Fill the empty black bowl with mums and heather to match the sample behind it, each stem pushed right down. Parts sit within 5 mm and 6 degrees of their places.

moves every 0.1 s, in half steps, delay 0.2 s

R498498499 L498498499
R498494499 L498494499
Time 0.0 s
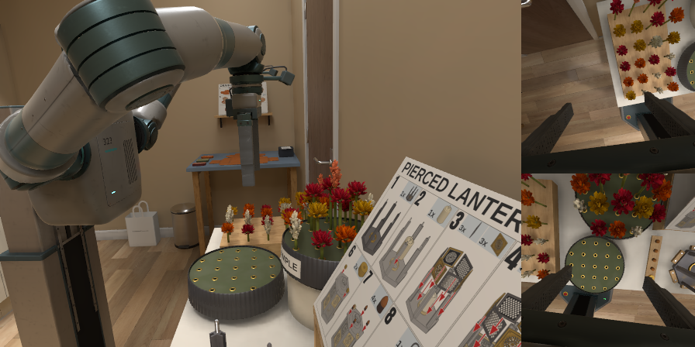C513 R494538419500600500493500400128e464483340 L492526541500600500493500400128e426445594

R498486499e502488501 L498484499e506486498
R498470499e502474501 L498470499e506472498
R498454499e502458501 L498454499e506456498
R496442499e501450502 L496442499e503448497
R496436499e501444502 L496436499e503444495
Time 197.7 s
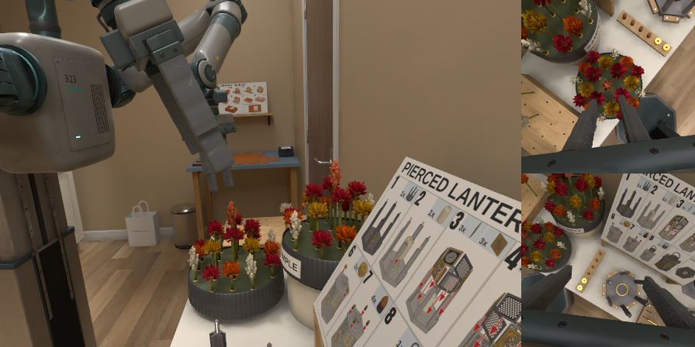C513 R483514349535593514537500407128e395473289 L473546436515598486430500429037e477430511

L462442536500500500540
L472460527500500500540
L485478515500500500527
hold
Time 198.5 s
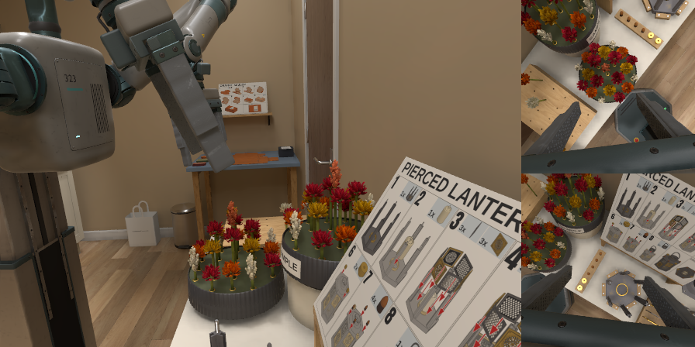C513 R484514349535593514537500407128e395473289 L465533444515598485430500429101e469418522

hold
hold
hold
hold
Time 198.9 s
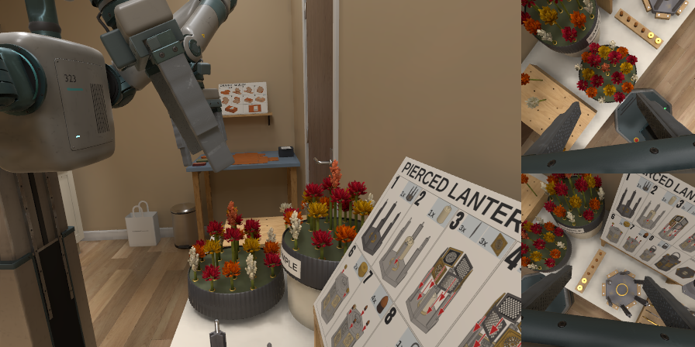C513 R483514349535593514537500407128e395473289 L465533444515598485430500429101e469418522

hold
hold
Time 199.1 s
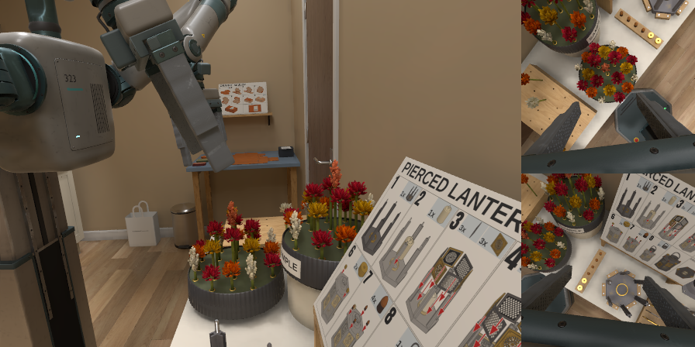C513 R483514349535593514537500407128e395473289 L465533444515598485430500429101e469418522

hold
hold
L497498503
done
